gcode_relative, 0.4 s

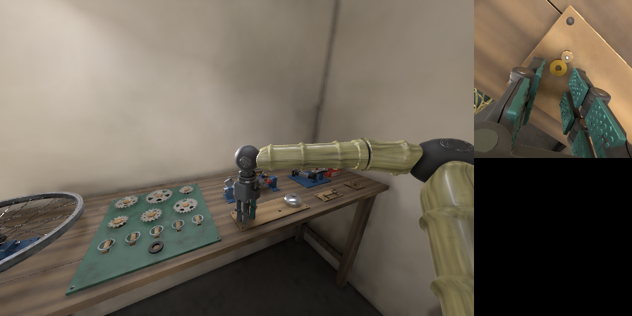R 616 -156 33, 0 0 -100, 59 -81 0, 30. Base. Head -12 19. Camera 141 -20 437, 92 -20 -33, -21 -98 0

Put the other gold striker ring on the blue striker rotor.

G91 G1 X-0.3 Y0.3 Z-4.0
